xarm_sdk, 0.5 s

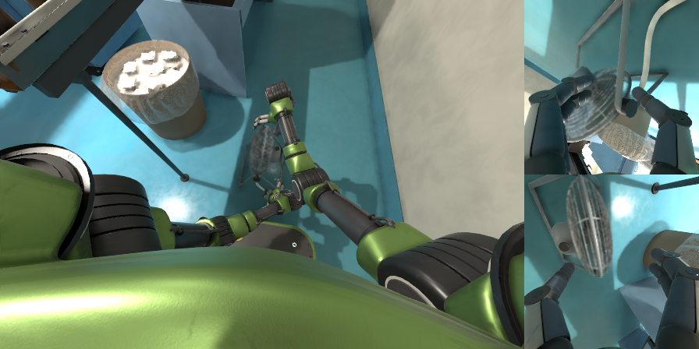R 633 72 458, 8 44 -89, -5 90 44, 107, tips 0 -63 145, 12 62 146, -12 62 146. L 437 11 227, 72 22 -66, -60 68 -42, 57, tips 0 38 145, 12 -36 147, -12 -36 147. Camera 92 10 1140, 41 6 -91, 16 -99 0
right.set_servo_cartesian([633.0, 72.0, 458.0, 154.0, 5.6, -179.4])
right.set_gripper_position(724)
right.move_thumb(0.0, -62.8, 145.4)
right.move_index(11.5, 61.6, 146.4)
right.move_middle(-11.5, 61.6, 146.4)
left.set_servo_cartesian([437.2, 10.7, 226.9, -147.6, 38.2, -117.4])
left.set_gripper_position(386)
left.move_thumb(0.0, 38.0, 145.2)
left.move_index(11.5, -36.4, 146.5)
left.move_middle(-11.5, -36.4, 146.5)

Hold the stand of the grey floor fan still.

right.set_servo_cartesian([632.9, 72.0, 404.1, 154.0, 5.7, -179.4])
right.move_thumb(0.0, -63.1, 145.3)
right.move_index(11.5, 61.7, 146.3)
right.move_middle(-11.5, 61.7, 146.3)
left.set_servo_cartesian([437.6, 10.9, 173.1, -147.6, 38.1, -117.4])
left.set_gripper_position(390)
left.move_thumb(0.0, 37.7, 145.2)
left.move_index(11.5, -36.8, 146.5)
left.move_middle(-11.5, -36.8, 146.5)
